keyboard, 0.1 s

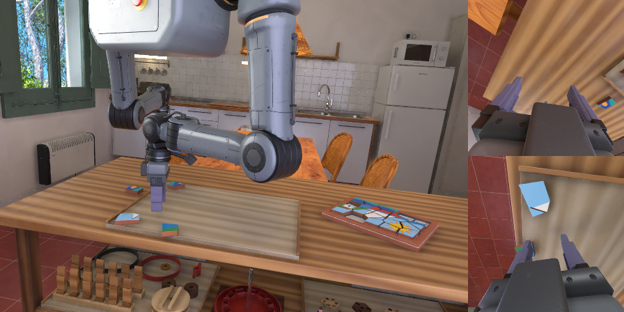R -184 352 860, 1 100 0, -8 0 100, 59. L -298 290 1406, 0 100 0, 26 0 -97, 94. Base. Camera 423, 2 23 97, 100 -7 0

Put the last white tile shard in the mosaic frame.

R> a18 f2 s2 q2
